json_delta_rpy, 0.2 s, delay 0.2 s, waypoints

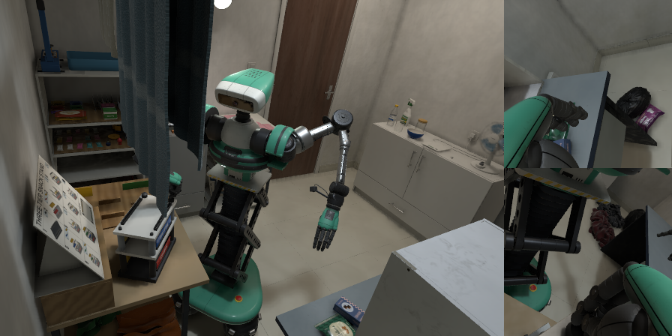R 389 -112 254, 1 1 -100, -76 65 0, 0, tips 15 54 120, 25 50 125, 5 40 119, -10 41 57, -22 41 52. L 170 482 151, -5 0 -100, -100 -1 5, 96, tips 15 12 123, 21 -106 124, 4 -106 125, -13 -107 122, -28 -104 102. Base. Camera 1298 556 1014, -83 -31 -47, -41 90 13

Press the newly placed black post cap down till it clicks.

{"right": {"position": {"x": 1.6, "y": -0.2, "z": -15.5}, "rotation": {"roll": -0.1, "pitch": -0.1, "yaw": -0.1}, "thumb": {"thumb_x": 4.1, "thumb_y": 23.8, "thumb_z": -15.1}, "index": {"index_x": -6.0, "index_y": -16.7, "index_z": -8.2}, "middle": {"middle_x": -1.0, "middle_y": -6.5, "middle_z": -4.2}, "ring": {"ring_x": 0.2, "ring_y": 1.3, "ring_z": 0.5}, "little": {"little_x": 0.5, "little_y": -0.1, "little_z": 0.1}}, "left": {"position": {"x": 1.5, "y": -0.2, "z": 0.6}, "rotation": {"roll": -0.2, "pitch": 0.1, "yaw": -0.1}}, "base": {"forward": 0.0, "left": 0.1, "turn_left": 0.0}}
